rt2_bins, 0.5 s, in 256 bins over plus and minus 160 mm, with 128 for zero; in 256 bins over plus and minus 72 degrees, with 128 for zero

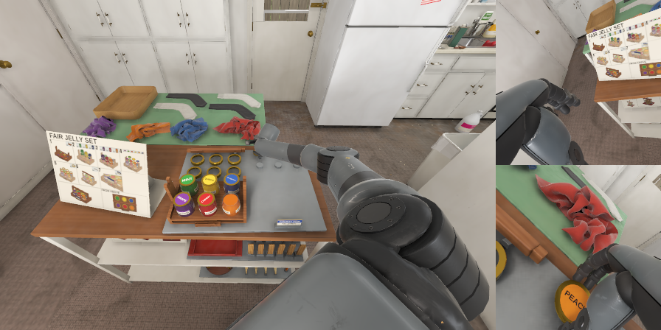R 684 -508 37, 2 -2 -100, 89 -45 3, 58, tips 17 10 124, 27 84 125, 6 84 125, -13 41 60. L 416 421 444, 0 0 -100, -100 0 0, 96, tips 17 13 122, 29 -106 123, 6 -107 125, -18 -107 121. Base. Head -35 46. Camera 117 -46 693, 57 -40 -72, -57 -82 0

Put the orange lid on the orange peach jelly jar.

0 119 143 200 128 128 136 142 128 128 128 128 128 128 128 128 128 128 128 128 128 128 128 128 128 128 0 128 128 128 128 128 128 128 128 128 128 128 128 128 128 128 128 128
